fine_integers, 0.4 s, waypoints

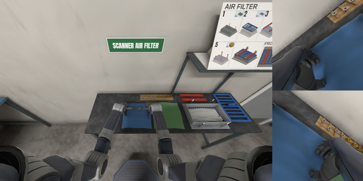R 532 -103 18, -8 6 -99, 100 0 -8, 45, tips 15 17 124, 21 77 126, 4 77 125, -13 77 122, -28 79 110. L 534 90 18, -8 -6 -99, -100 0 8, 45, tips 15 -17 124, 21 -76 125, 4 -77 125, -13 -77 122, -28 -79 109. Base. Head 0 49. Camera 111 0 789, 66 0 -75, 0 -100 0
53157,-10260,1772,-21489,-21545,294,4537,1513,1659,12411,2106,7690,12582,374,7701,12486,-1266,7709,12162,-2785,7886,10954,53406,8987,1763,21570,-21463,-290,4472,1529,-1677,12439,2118,-7622,12489,420,-7676,12468,-1278,-7709,12160,-2792,-7912,10911,0,0,0,10,8496

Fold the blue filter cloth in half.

51838,-10258,1518,-21474,-21510,349,4538,1531,1722,12462,2105,7684,12583,425,7670,12504,-1261,7707,12164,-2778,7904,10953,52065,8968,1538,21543,-21440,-340,4504,1542,-1606,12436,2114,-7627,12486,395,-7688,12586,-1319,-7721,12245,-2782,-7918,10908,-3,14,0,4,8494
